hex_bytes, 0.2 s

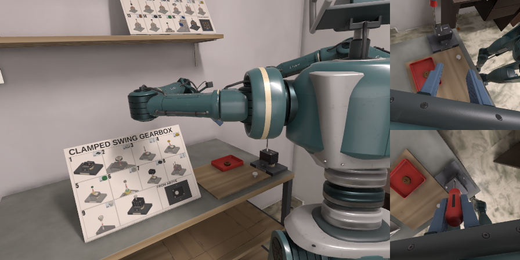R 320 302 1042, -1 100 -1, 100 1 9, 22. L 87 268 955, 70 71 -2, -4 1 -100, 42. Base. Camera 530, -2 30 95, 100 6 0

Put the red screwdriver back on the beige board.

7FA8197328007FD78EFFF8A38078C58008008009DD800800800
